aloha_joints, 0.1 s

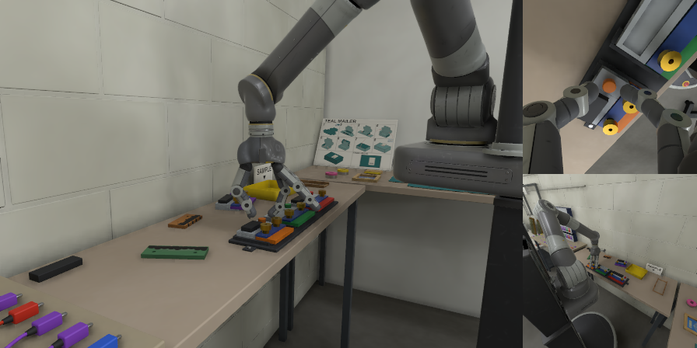R joints -92 48 -59 115 38 61 123, 399 335 861, -2 -2 -100, -74 -68 3, 26, tips 0 -26 176, 30 124 157, 0 23 179, -30 125 157. Torso joints 738. Base. Camera -129 963 1085, 64 -75 -17, -76 -65 1
[-1.599, 0.835, -1.035, 2.015, 0.656, 1.063, 2.143, 0.17, 0.000, -0.026, 0.176, 0.030, 0.124, 0.157, 0.000, 0.023, 0.179, -0.030, 0.125, 0.157, 0.738, 0.000, 0.000, 0.000]

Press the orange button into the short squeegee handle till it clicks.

[-1.607, 0.832, -1.040, 2.021, 0.658, 1.056, 2.145, 0.17, 0.000, -0.026, 0.176, 0.030, 0.124, 0.157, 0.000, 0.023, 0.179, -0.030, 0.125, 0.157, 0.737, 0.000, 0.000, 0.000]
